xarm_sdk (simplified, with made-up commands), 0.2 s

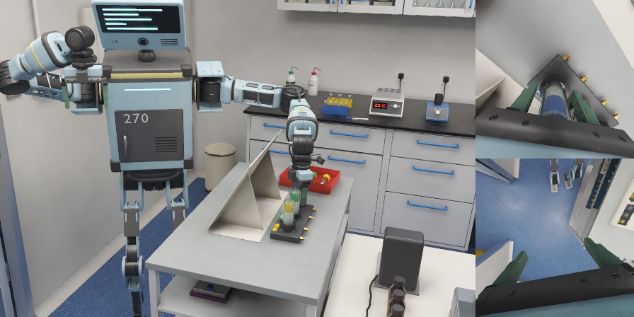R 389 -187 431, 0 0 -100, 0 100 0, 110. L 414 533 68, -1 0 -100, 99 11 -1, 66. Base. Camera 1978 62 840, -92 14 -36, 15 99 1
right.set_servo_cartesian([389.2, -186.7, 430.6, 179.8, -0.2, -179.9])
right.set_gripper_position(850)
left.set_servo_cartesian([414.4, 532.7, 67.6, -179.6, 0.0, 96.4])
left.set_gripper_position(510)
base.move(0.0, 0.0, 0.0)

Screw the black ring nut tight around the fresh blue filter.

right.set_servo_cartesian([389.1, -186.7, 431.1, 179.8, -0.1, -179.9])
left.set_servo_cartesian([413.4, 532.5, 67.6, -179.6, 0.0, 122.4])
base.move(-0.1, 0.0, 0.0)
